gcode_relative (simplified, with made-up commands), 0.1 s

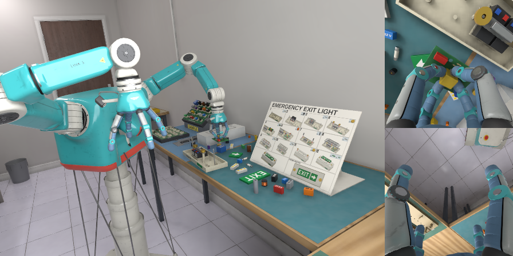R 383 -394 311, 0 1 -100, 64 77 1, 126, tips 0 -73 123, 72 0 123, 0 72 123, -72 0 123. L 451 274 108, 0 0 -100, -91 -42 0, 21, tips 0 15 123, 14 0 123, 0 -19 123, -16 0 123. Base. Camera 718 -957 486, -30 92 -25, 95 29 -11

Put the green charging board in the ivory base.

T2 G91 G1 X-8.4 Y-25.1 Z-1.9 A0.1 B-0.1 C-0.3 S6.3
